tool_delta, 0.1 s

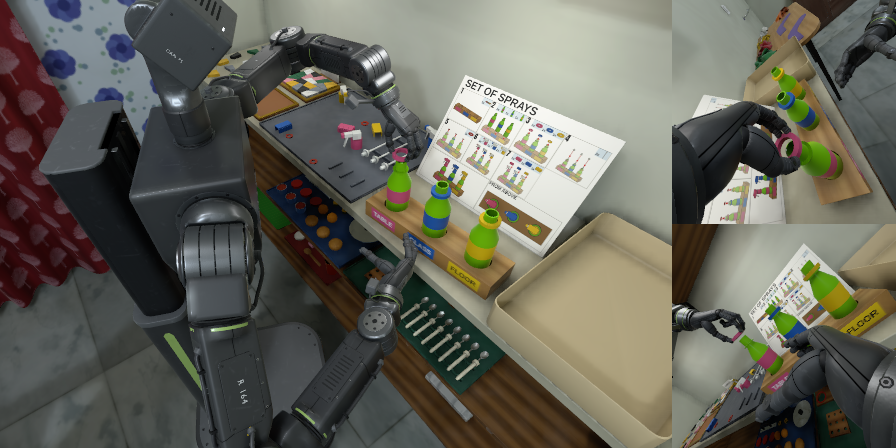R 80 633 560, -34 0 94, 94 0 34, 81, tips 13 -10 103, 18 89 104, 3 90 105, -11 90 102, -24 88 86. L 127 538 761, 0 100 1, -79 0 62, 34, tips 12 -19 104, 20 -63 106, 5 -67 105, -8 -36 47, -18 -35 43. Base. Camera 1569, -3 71 70, 100 4 0

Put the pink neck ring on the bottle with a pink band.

R500500500500500500500t500500500i500500500 L502499504500500500485t502491498i499506499m500505499r500501500l500500500 B500500500
